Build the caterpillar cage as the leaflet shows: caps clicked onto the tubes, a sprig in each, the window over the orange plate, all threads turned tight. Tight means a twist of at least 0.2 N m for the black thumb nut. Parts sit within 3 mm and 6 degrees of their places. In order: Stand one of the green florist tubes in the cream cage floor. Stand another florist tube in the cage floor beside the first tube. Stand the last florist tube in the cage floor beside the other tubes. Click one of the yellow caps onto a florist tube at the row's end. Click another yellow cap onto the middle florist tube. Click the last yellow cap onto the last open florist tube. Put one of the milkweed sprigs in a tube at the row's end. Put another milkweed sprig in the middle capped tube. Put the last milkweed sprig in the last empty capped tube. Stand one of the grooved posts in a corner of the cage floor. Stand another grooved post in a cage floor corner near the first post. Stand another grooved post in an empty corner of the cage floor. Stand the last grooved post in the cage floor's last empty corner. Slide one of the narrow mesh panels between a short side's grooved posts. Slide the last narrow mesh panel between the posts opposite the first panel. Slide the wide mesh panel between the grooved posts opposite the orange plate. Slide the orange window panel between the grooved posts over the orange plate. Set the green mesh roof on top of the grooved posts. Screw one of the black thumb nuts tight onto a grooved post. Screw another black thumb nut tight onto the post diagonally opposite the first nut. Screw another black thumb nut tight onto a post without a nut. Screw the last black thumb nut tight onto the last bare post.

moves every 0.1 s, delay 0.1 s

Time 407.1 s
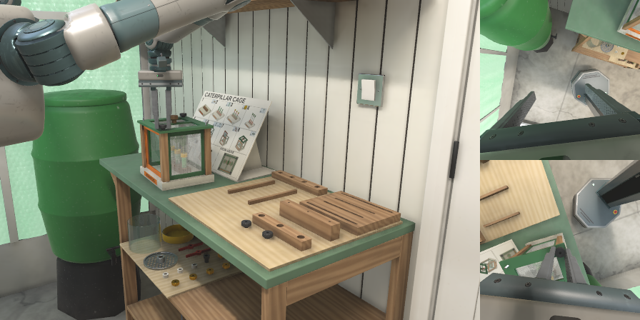C515 R439563576500600500401500511024e493464517 L306532623500600500586500449128e228493606

R500500498500575500500e490484504
R500500498500575500500
R500500498499575500500
R500500498499575500500
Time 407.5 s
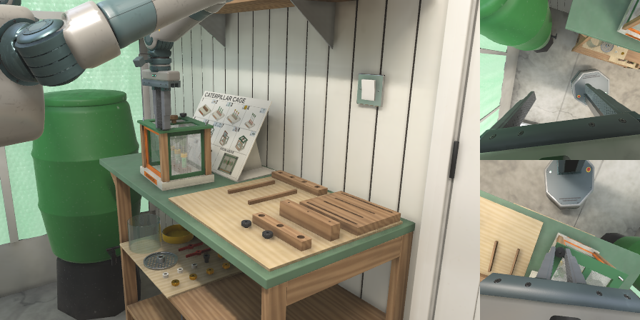C515 R439563575500600500442499581024e490459517 L306532623500600500586500449128e228493606

R500500498499575500500e487482505
R501500498500563500500
R501500498500541500500
hold
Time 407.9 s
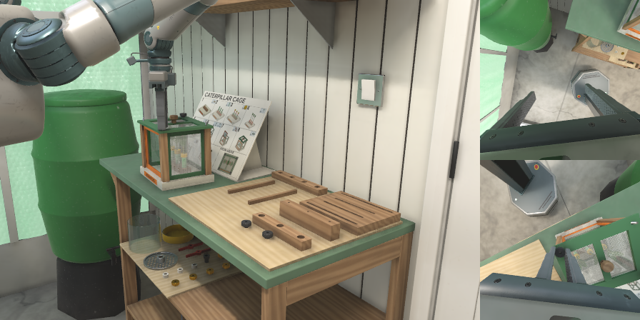C515 R439563575500600500515500599024e487453518 L306532623500600500586500449128e228493606

hold
hold
hold
R500500498499500500510
